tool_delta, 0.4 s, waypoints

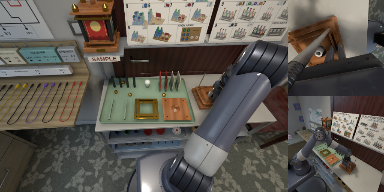R 443 625 462, 1 100 0, 10 -1 -100, 14. Base. Camera 691, 0 78 62, 100 0 0

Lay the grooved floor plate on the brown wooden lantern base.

R499500502500499500512 B500500500
